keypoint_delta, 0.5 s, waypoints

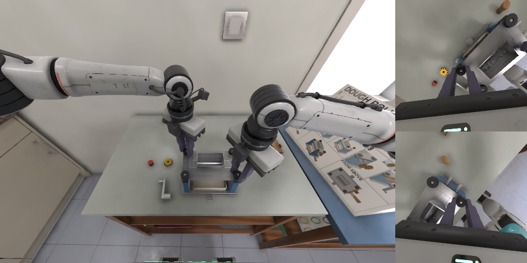R 129 396 195, 0 100 0, 48 0 -88, 27. L -41 395 287, 2 100 1, 78 -1 -62, 26. Base. Head 0 46. Camera 526, 0 72 70, 100 0 0

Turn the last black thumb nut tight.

R500500500493499508506500492 L500499499510499497491499508 B500500500 E499500
